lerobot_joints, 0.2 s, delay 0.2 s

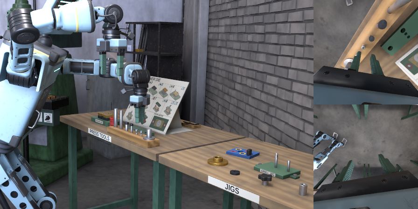R joints 12 125 26 93 124 -97 -30, 429 -455 369, 0 -1 -100, 73 -68 1, 74. L joints 113 1 -92 65 -91 88 30, 552 -35 102, -1 0 -100, 55 83 0, 28. Torso joints 422. Base. Camera 477 -2015 514, 8 98 -17, 100 -7 2
{"right_j1.pos": 11.9, "right_j2.pos": 125.1, "right_j3.pos": 25.7, "right_j4.pos": 92.7, "right_j5.pos": 124.2, "right_j6.pos": -96.7, "right_j7.pos": -30.1, "right_grip.pos": 67, "left_j1.pos": 113.2, "left_j2.pos": 0.8, "left_j3.pos": -91.6, "left_j4.pos": 64.7, "left_j5.pos": -90.6, "left_j6.pos": 88.3, "left_j7.pos": 30.3, "left_grip.pos": 26, "t1.pos": 421.6, "forward.pos": 0.0, "left.pos": 0.0, "turn_left.pos": 0.0}

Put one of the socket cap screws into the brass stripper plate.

{"right_j1.pos": 11.9, "right_j2.pos": 125.0, "right_j3.pos": 25.7, "right_j4.pos": 92.7, "right_j5.pos": 124.2, "right_j6.pos": -96.7, "right_j7.pos": -30.1, "right_grip.pos": 67, "left_j1.pos": 111.3, "left_j2.pos": -6.4, "left_j3.pos": -92.4, "left_j4.pos": 55.0, "left_j5.pos": -91.6, "left_j6.pos": 86.8, "left_j7.pos": 29.3, "left_grip.pos": 26, "t1.pos": 421.6, "forward.pos": -0.1, "left.pos": 0.1, "turn_left.pos": 0.0}
